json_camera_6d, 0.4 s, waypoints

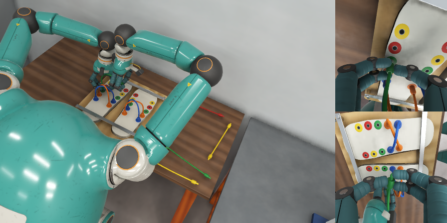R -175 -100 1132, -17 62 77, -48 63 -61, 6, tips 0 -13 130, 12 10 130, -12 10 130. L -274 -94 1247, -23 72 66, 96 30 1, 1, tips 0 11 129, 12 -8 131, -12 -5 130. Base. Camera 1752, 15 -63 -76
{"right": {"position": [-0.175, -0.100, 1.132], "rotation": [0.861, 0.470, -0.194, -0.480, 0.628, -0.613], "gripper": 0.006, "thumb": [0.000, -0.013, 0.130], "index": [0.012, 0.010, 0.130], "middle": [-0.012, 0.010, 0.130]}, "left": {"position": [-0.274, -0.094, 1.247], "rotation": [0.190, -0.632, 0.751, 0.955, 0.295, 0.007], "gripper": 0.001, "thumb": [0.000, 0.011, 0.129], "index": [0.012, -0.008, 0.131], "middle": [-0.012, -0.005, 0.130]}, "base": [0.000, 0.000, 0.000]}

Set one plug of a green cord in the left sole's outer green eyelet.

{"right": {"position": [-0.175, -0.101, 1.132], "rotation": [0.861, 0.469, -0.195, -0.480, 0.628, -0.613], "gripper": 0.000, "thumb": [0.000, -0.008, 0.127], "index": [0.012, 0.005, 0.127], "middle": [-0.012, 0.004, 0.128]}, "left": {"position": [-0.275, -0.086, 1.254], "rotation": [0.189, -0.634, 0.750, 0.955, 0.297, 0.010], "gripper": 0.000, "thumb": [0.000, 0.006, 0.126], "index": [0.012, 0.000, 0.126], "middle": [-0.012, -0.002, 0.128]}, "base": [0.000, 0.000, 0.000]}
